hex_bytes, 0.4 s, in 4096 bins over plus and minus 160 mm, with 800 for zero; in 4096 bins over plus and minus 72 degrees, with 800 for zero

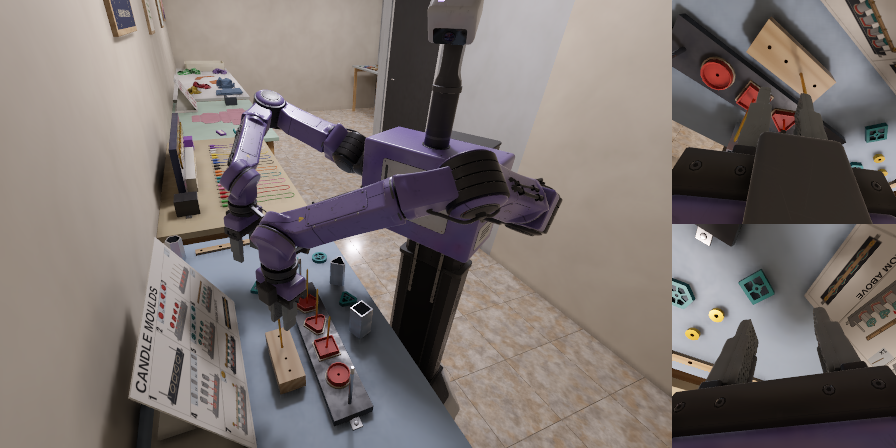R -224 532 722, -4 100 2, -45 -1 -89, 56. L -96 541 495, 0 100 0, -79 0 61, 27. Base. Camera 718, 1 52 85, 100 -3 0

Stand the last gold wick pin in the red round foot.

3738E38527D57C46604897868CE7FC800800800B67800800800
